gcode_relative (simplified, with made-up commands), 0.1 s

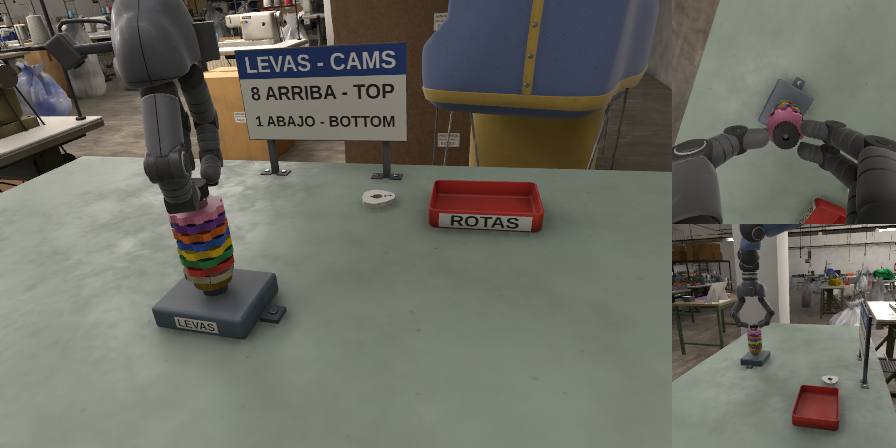R 887 -76 144, 0 1 -100, -73 -69 -1, 34, tips 0 -29 159, 15 28 160, -15 27 160. Camera 1140 293 315, -70 -54 -46, -58 81 -8

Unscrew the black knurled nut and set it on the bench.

G91 G1 X0.3 Y-0.4 Z0.1 A0.0 B0.0 C-11.0 S33.5
